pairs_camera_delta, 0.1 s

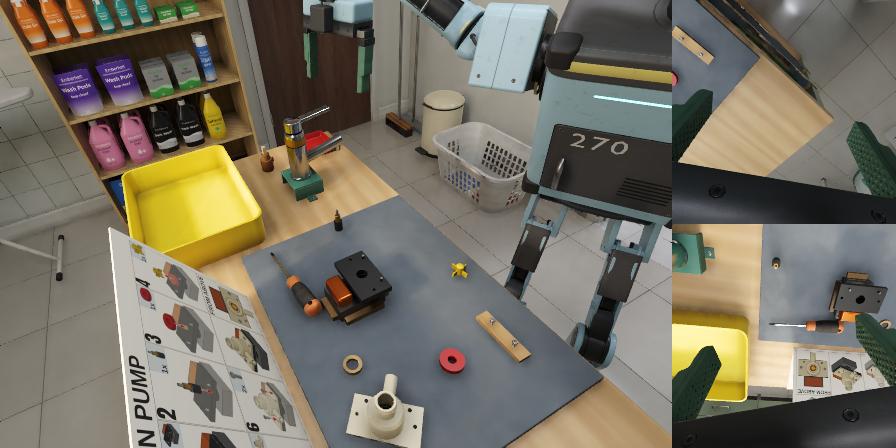R 1 -255 682, -1 80 60, 72 42 -55, 110. L 450 -31 379, 8 75 66, 84 30 -45, 110. Base. Camera 620, -8 -75 -66

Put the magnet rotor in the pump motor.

R: position x=-10 y=-7 z=+26 rotation rx=-0.3 ry=+0.7 rz=-0.8 | L: position x=+0 y=-1 z=+0 | base forward=+0 left=+0 turn_left=+0.0
